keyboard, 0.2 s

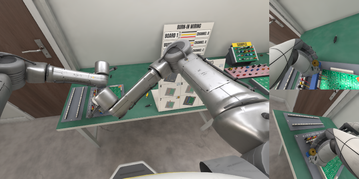R -203 555 326, 1 100 0, -70 1 72, 25, tips 15 30 134, 26 71 135, 7 72 135, -11 43 64. L -237 553 545, 2 100 0, 70 -1 -71, 25, tips 15 -30 134, 26 -72 135, 7 -71 135, -11 -43 64. Base. Camera 601, 0 75 66, 100 0 0

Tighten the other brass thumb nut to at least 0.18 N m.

R> f1 q26 x5 thumb 0 3 0 index 0 -3 0 middle 0 -4 0 ring 0 0 7 L> q26 x7 thumb 1 -5 0 index 0 4 1 middle 0 3 1 ring 0 0 7
